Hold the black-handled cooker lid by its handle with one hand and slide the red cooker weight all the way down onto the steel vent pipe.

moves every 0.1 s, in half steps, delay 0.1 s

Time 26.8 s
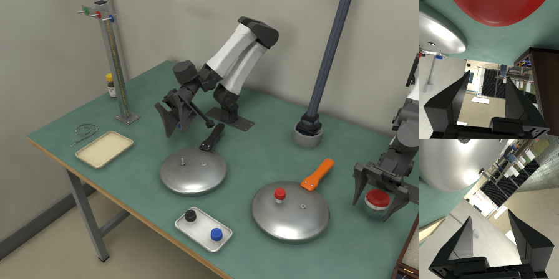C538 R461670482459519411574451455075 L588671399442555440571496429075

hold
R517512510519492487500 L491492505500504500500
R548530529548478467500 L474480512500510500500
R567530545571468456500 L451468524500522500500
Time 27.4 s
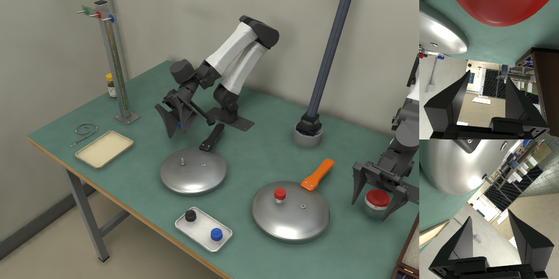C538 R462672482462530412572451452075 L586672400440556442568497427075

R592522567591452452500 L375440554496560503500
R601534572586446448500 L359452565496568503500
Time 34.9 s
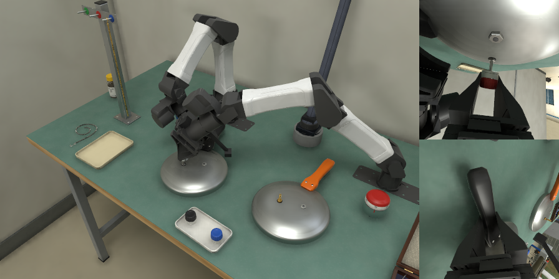C538 R493694500551582474577443472027 L464677471421559514484501401031

L506548501499500488500
hold
L508548502
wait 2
L507552503499502488500
L506556505
L506556505501502489500
L504554506
L503554508501504489500
L500554509502504492500
L499554511
L499552511
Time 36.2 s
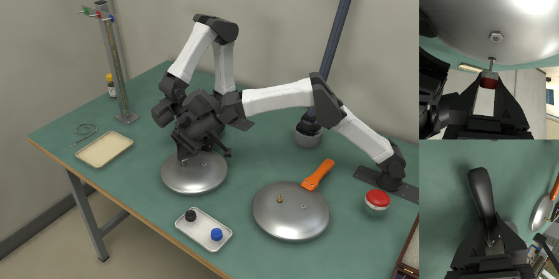C538 R493694500551582474577443472027 L463678471421559514484501401031

L499550511502504492500
L501538512
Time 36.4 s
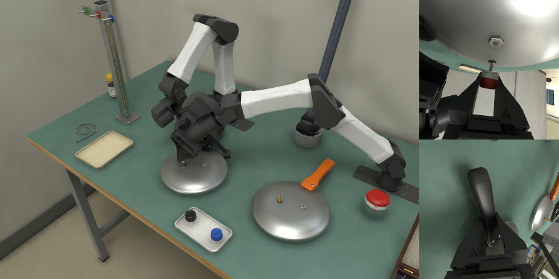C538 R493694500551582474577443472027 L463681471421560514484501401031

hold
hold
L505526509
L506528505501502494500
L506530505
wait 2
L519560502499502484500
L532592497497502474500
L545622493496500467500
L558648490493500459500
L561656489494500457500
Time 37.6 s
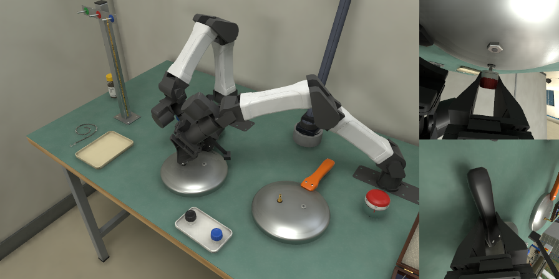C538 R493694500551582474577443471027 L463681471422560514484501401031

L562660489
L562656489494500457500
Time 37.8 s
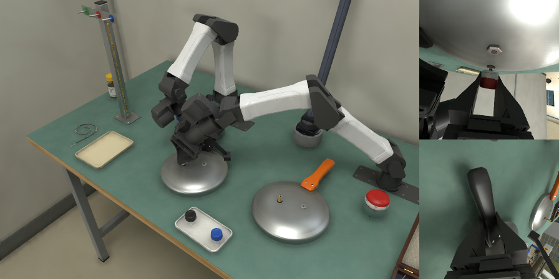C538 R493694500551582474577443471027 L463683471422561514484501401031

hold
L564648490
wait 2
L549612494496500467529
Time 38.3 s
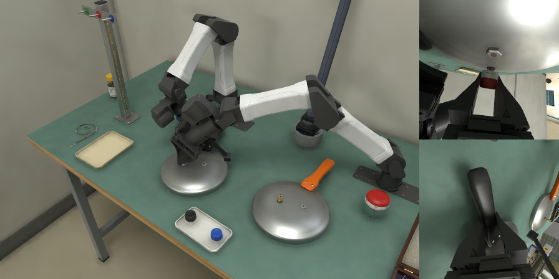C538 R493694500551582474577443471027 L463683471422561514484501401031

R497504496498498504520 L534574498497500479500
R497502496 L513520501499500493500
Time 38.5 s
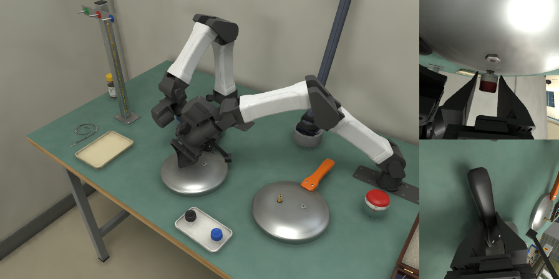C538 R493694500551582474577443471027 L464685471423562514484501401055

R497494501499498502514 L500476504501500503506
R491472514500496500500 L505438503502500505500
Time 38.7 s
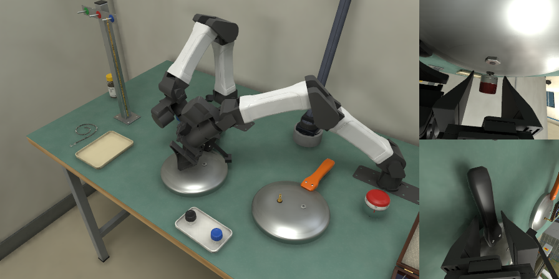C538 R493694500551582473577443472050 L464685471423562513484501401066

R485444526503494499504 L517404501501500507509
R475412535504494497500 L537386497501502503500
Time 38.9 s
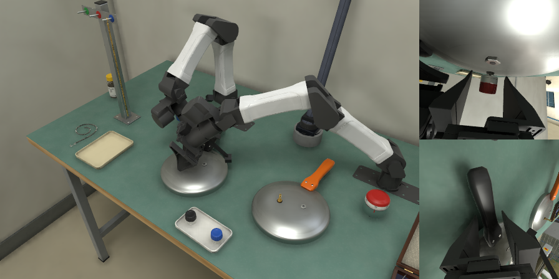C538 R493694500551582474577443472054 L464684471422562513484501401075

R464390534502496501510 L554372494502502501500
R457388526499498506500 L557362491502502505500
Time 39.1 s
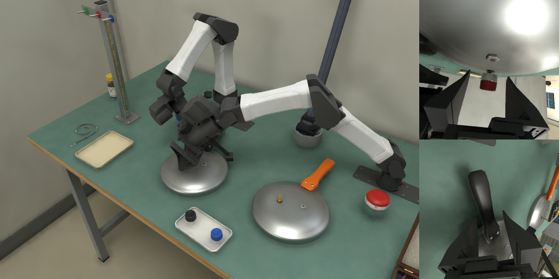C538 R491690501552582474577442471063 L466681471423563513484501401075

R458402518498498508500 L556372493
R471428515499498506500 L549412494501502503500
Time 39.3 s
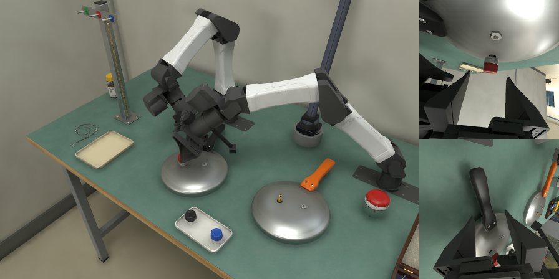C538 R488683502550582472578444472064 L468671470421560514484501401075

L538458498
hold
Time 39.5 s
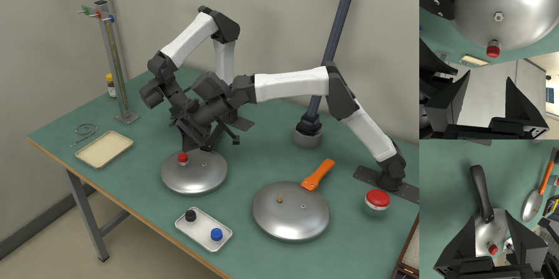C538 R485678502549583472578444472064 L470662470419557514484501401075

hold
hold
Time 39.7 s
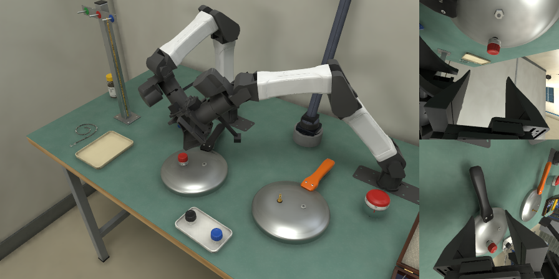C538 R485676503549583472578444472064 L471662470420558514484501401075

hold
hold
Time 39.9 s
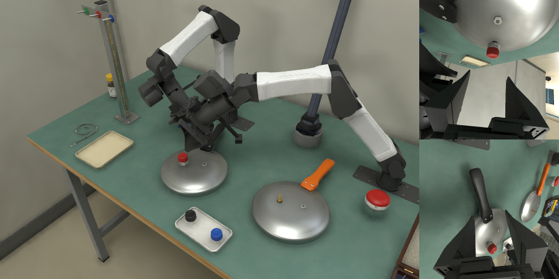C538 R486676503550582473578444472064 L472663469421559514484501401075

hold
hold
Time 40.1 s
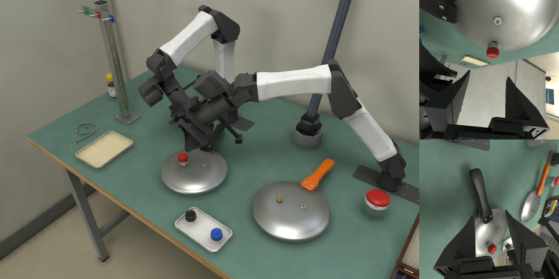C538 R486676503550582473578444472064 L472663469421559514484501401075

hold
hold
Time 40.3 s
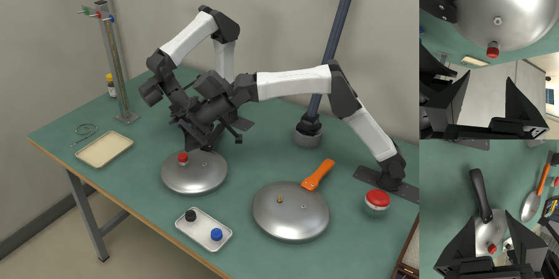C538 R486676503550582473578444472064 L472663469421559514484501401075

hold
hold
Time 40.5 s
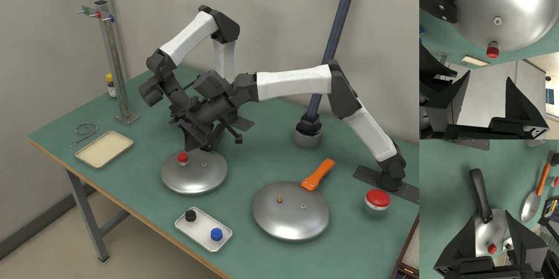C538 R486676503550582473578444472064 L472663469421559514484501401075

done
